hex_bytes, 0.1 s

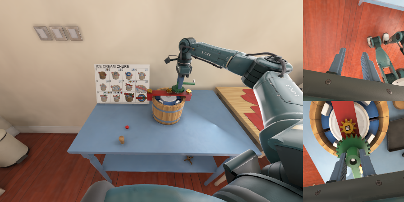R 161 321 546, -2 100 -1, 2 1 100, 27. L -444 232 114, 0 100 0, 100 0 -5, 34. Base. Head -23 39. Camera 562, 0 63 78, 100 0 0

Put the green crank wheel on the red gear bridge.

801804821800800800D95800800800800800800B0D800800800800800
